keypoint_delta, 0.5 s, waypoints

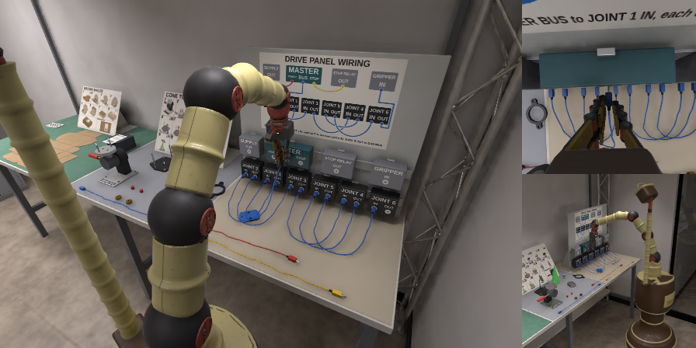R 72 530 929, 9 98 17, 88 0 -47, 13. Base. Camera 736, -1 54 84, 100 3 0

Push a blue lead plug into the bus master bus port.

R508497517515499499492499511 B500500500
